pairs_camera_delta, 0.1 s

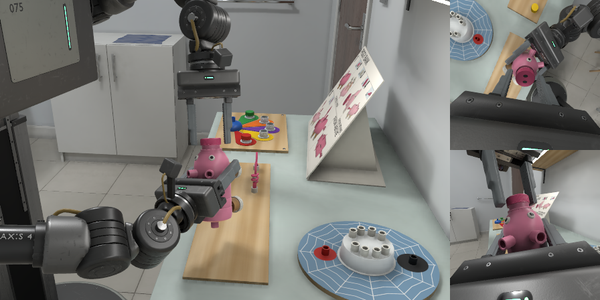R -14 32 839, 47 -50 72, 83 -1 -55, 65. L -26 -22 823, 4 100 5, -99 5 -12, 50. Camera 1305, 1 -92 -40

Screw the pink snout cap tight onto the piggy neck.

R: position x=+0 y=+0 z=+0 grip=-10 | L: position x=+0 y=+0 z=+0 rotation rx=-1.3 ry=-27.3 rz=-1.2
